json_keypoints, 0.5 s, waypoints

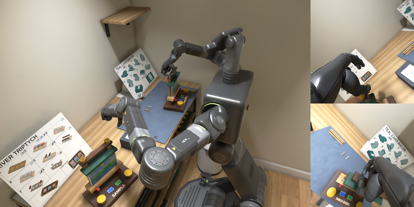R 428 -310 1109, -17 -5 -98, 98 13 -18, 8, tips 17 31 106, 18 63 108, 7 44 64, -10 43 57, -22 42 52. L 458 286 1176, 26 -5 -96, -94 20 -26, 55, tips 15 -12 124, 24 -82 125, 7 -82 125, -10 -40 66, -22 -39 60. Base. Camera -129 891 1860, 40 -70 -59, -89 -45 -7
{"right": {"points": [448.2, -303.2, 1226.7, 414.0, -311.4, 1111.1, 441.1, -307.8, 1106.2], "thumb": [17.2, 30.7, 106.4], "index": [18.0, 62.5, 108.0], "middle": [6.7, 44.4, 64.0], "ring": [-10.3, 42.5, 57.3], "little": [-21.8, 41.5, 52.2]}, "left": {"points": [426.9, 291.9, 1291.5, 422.4, 293.1, 1165.9, 493.2, 278.3, 1185.5], "thumb": [15.0, -12.0, 124.3], "index": [23.5, -81.7, 125.2], "middle": [6.8, -82.1, 124.8], "ring": [-10.1, -40.0, 66.1], "little": [-21.7, -38.9, 59.6]}, "base": [0.0, 0.0, 0.000]}

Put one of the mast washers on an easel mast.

{"right": {"points": [426.7, -306.8, 1222.6, 419.1, -310.8, 1102.4, 438.9, -308.2, 1102.8], "thumb": [17.0, 33.4, 104.6], "index": [18.9, 57.2, 105.7], "middle": [6.7, 44.5, 64.0], "ring": [-10.3, 42.6, 56.9], "little": [-21.3, 41.1, 52.3]}, "left": {"points": [425.8, 291.4, 1292.0, 421.1, 292.6, 1166.2, 492.7, 277.7, 1186.2], "thumb": [14.8, -12.2, 124.3], "index": [23.5, -81.9, 125.2], "middle": [6.7, -82.8, 124.8], "ring": [-10.2, -40.1, 65.2], "little": [-21.4, -38.9, 59.7]}, "base": [-0.1, 0.0, 0.000]}
